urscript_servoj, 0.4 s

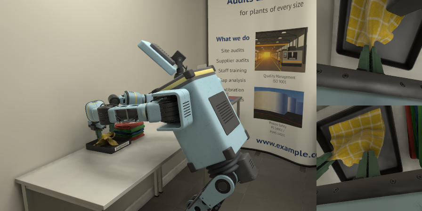R joints 109 4 -78 54 69 -86 54, 660 -35 108, 18 1 -98, -9 -100 -3, 2. L joints 111 12 -88 52 91 -71 -53, 679 67 88, 14 -26 -96, -99 0 -14, 4. Torso joints 395. Base. Camera -530 1349 616, 50 -85 -19, -87 -50 -4
servoj([1.8985, 0.0737, -1.3621, 0.9432, 1.1998, -1.5096, 0.9402]) # right
rq_move(251) # right
servoj([1.9379, 0.2126, -1.5320, 0.9027, 1.5894, -1.2408, -0.9263]) # left
rq_move(247) # left
set_torso([0.395])
set_base([0.000, 0.000, 0.0000])

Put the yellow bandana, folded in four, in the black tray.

servoj([1.9162, 0.0821, -1.3713, 0.9668, 1.2039, -1.5139, 0.9503]) # right
rq_move(249) # right
servoj([1.9456, 0.2399, -1.5263, 0.9527, 1.5807, -1.2299, -0.9034]) # left
rq_move(246) # left
set_base([0.000, 0.000, 0.0001])
